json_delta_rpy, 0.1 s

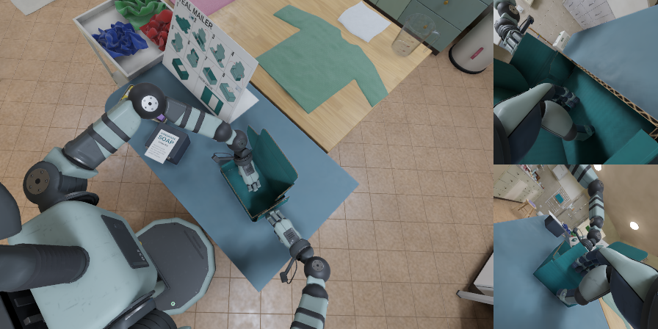R 476 -183 954, 4 46 -89, 8 88 46, 45, tips 13 10 104, 17 68 105, 4 68 105, -10 69 102. L 511 -2 875, 1 -1 -100, 11 99 0, 48, tips 13 -9 104, 17 -70 105, 4 -70 105, -11 -70 102. Base. Camera 310 -179 1814, 25 23 -94, 79 -61 6

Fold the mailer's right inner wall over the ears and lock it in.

{"right": {"position": {"x": 0.7, "y": 8.3, "z": -0.5}}, "left": {"grip": 0.60}}
